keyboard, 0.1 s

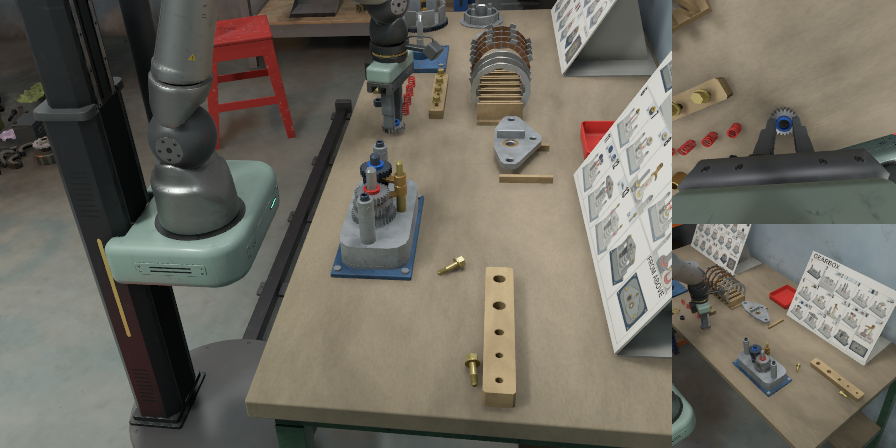R 54 611 1283, 0 100 0, -45 0 -89, 23. Camera 638, -5 55 84, 100 9 0

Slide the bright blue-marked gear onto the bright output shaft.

> a1 r8 s7 q1 x23
